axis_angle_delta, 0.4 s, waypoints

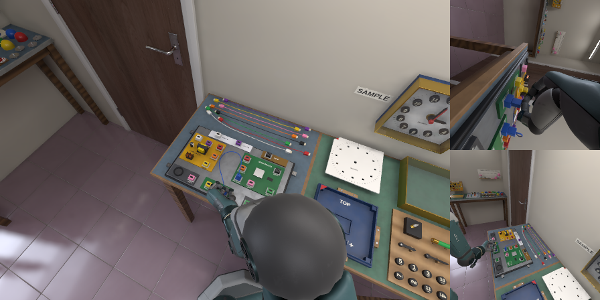R 19 517 40, 45 69 -56, -79 60 11, 0, tips 17 41 105, 20 50 106, 7 44 66. Base. Head 77 58. Camera -44 236 743, 11 51 -85, 98 -22 0

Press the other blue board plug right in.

position: 0.0 0.0 -0.4; rotation: -0.48 -0.69 0.54 1.0; gripper: 0.6; thumb: 0.1 -1.0 0.2; index: -0.2 1.3 0.2; middle: -0.1 -0.1 0.8
base: 0.0 0.0 0.0
head: -0.1 0.0
